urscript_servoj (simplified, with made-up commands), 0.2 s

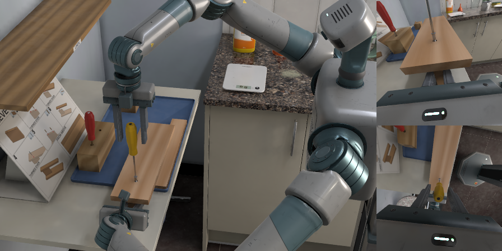R joints 123 -3 -114 73 -51 79 151, 610 101 266, 0 -1 -100, -100 -5 0, 56. L joints 49 46 -60 93 -57 52 -71, 609 104 30, 3 -91 -40, -100 -4 0, 18. Torso joints 740. Base. Camera 201 1258 1136, 17 -81 -56, -98 -21 0
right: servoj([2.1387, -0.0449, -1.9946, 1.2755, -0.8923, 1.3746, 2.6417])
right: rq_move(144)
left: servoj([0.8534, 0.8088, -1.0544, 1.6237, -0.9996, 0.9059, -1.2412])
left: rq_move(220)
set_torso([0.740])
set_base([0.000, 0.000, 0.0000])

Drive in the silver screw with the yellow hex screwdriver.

right: servoj([2.1395, -0.0446, -1.9953, 1.2748, -0.8921, 1.3738, 2.6442])
left: servoj([0.8595, 0.8101, -1.0624, 1.6268, -1.0130, 0.9015, -1.2280])
left: rq_move(255)
set_base([0.000, 0.000, 0.0002])
